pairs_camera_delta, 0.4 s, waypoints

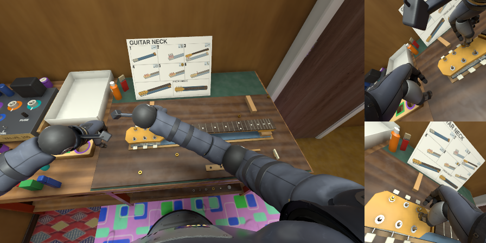R -117 13 678, 0 59 81, 7 -81 59, 11, tips 15 28 125, 15 64 125, 7 43 74, -10 40 66, -22 39 60. L -295 74 601, 0 59 81, 7 81 -59, 11, tips 15 -28 124, 15 -66 125, 6 -44 74, -10 -41 66, -21 -39 59. Base. Head -9 54. Camera 1492, 0 -59 -81

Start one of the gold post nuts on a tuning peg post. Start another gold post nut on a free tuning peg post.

R: position x=+118 y=-28 z=+13 rotation rx=+0.2 ry=-15.5 rz=-20.8 grip=+1 thumb thumb_x=+0 thumb_y=-1 thumb_z=+0 index index_x=+0 index_y=+1 index_z=+0 middle middle_x=+0 middle_y=+0 middle_z=+0 ring ring_x=+0 ring_y=+0 ring_z=-1 little little_x=+0 little_y=+0 little_z=+0 | L: position x=+152 y=+29 z=+21 rotation rx=+0.0 ry=-0.1 rz=+0.1 grip=+1 thumb thumb_x=+0 thumb_y=+0 thumb_z=+0 index index_x=+0 index_y=+0 index_z=+0 middle middle_x=+0 middle_y=+0 middle_z=+0 ring ring_x=+0 ring_y=+0 ring_z=+0 little little_x=+0 little_y=+0 little_z=+0 | base forward=+0 left=+0 turn_left=+0.0
